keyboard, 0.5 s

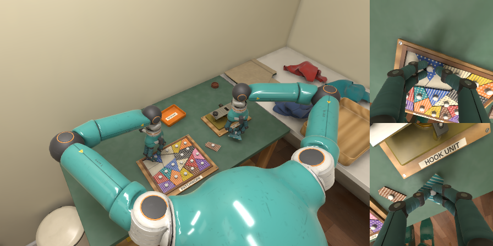R 225 824 713, 5 100 1, 98 -5 17, 3, tips 0 -10 144, 12 9 146, -12 10 146. L -132 846 601, -3 100 -4, 64 5 77, 15, tips 0 17 146, 12 -15 147, -12 -15 147. Base. Camera 882, -1 73 68, 100 1 0

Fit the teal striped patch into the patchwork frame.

R> a4 r30 s1 e1 x3 L> a19 r23 w3 q9 z2
